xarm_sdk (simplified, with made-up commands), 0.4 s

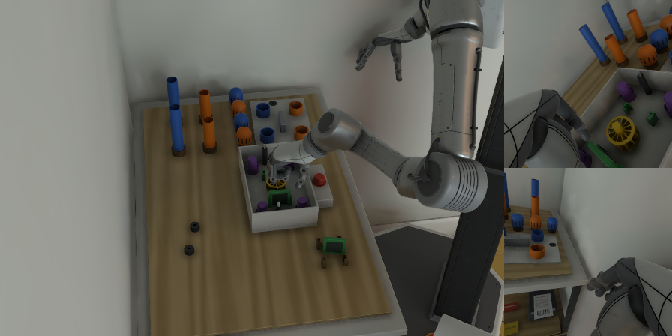R 274 -204 900, 5 33 -94, 99 -11 1, 104, tips 9 -10 133, 25 112 135, 7 113 135, -11 113 131. L 359 348 906, 3 2 -100, -99 -12 -3, 28, tips 14 -20 134, 16 -82 135, 7 -47 80, -11 -43 71. Base. Camera -49 1509 2079, 29 -68 -68, -92 -39 -1
right.set_servo_cartesian([274.0, -203.9, 900.2, 179.3, -19.4, 83.7])
right.set_gripper_position(850)
right.move_thumb(8.8, -10.0, 133.1)
right.move_index(24.9, 112.3, 134.9)
right.move_middle(6.5, 112.7, 135.3)
right.move_ring(-11.4, 113.1, 131.3)
left.set_servo_cartesian([359.2, 348.0, 905.7, -178.2, 1.0, -82.8])
left.set_gripper_position(231)
left.move_thumb(13.5, -20.0, 134.4)
left.move_index(16.3, -81.7, 135.4)
left.move_middle(6.7, -47.1, 80.0)
left.move_ring(-10.8, -43.4, 71.2)
base.move(0.0, 0.0, 0.0)

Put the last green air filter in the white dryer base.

right.set_servo_cartesian([274.5, -203.7, 900.0, 179.4, -19.4, 83.7])
right.move_thumb(8.8, -9.9, 133.1)
right.move_index(24.9, 112.2, 134.9)
right.move_middle(6.5, 112.7, 135.4)
right.move_ring(-11.4, 113.0, 131.4)
left.set_servo_cartesian([278.7, 394.7, 904.8, -179.2, 0.4, -77.1])
left.set_gripper_position(383)
left.move_thumb(11.3, -7.3, 134.4)
left.move_index(16.0, -94.4, 135.4)
left.move_middle(6.6, -47.1, 80.0)
left.move_ring(-10.8, -43.8, 71.3)
base.move(0.0, 0.1, 0.0)
